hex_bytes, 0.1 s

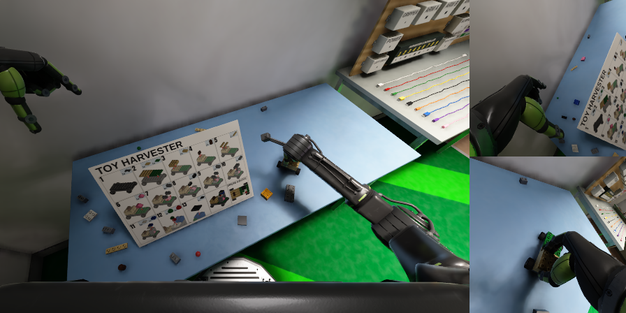R 212 609 432, -1 100 1, 46 0 89, 41, tips 14 19 124, 24 74 125, 6 75 125, -10 43 56, -21 41 51. L -356 245 303, 1 100 0, -17 0 -99, 71, tips 15 12 123, 15 -104 124, 6 -43 75, -10 -40 66, -21 -39 60. Base. Head 0 54. Camera 1416, 0 81 59, 100 0 0

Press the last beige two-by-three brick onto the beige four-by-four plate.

7FA7FF7E0800800800BAD7F77B083380382C8128048268128008008008008008007F77FF84280480181D49D8007AC80D80083A80C800800800800800800800800800800800800800800
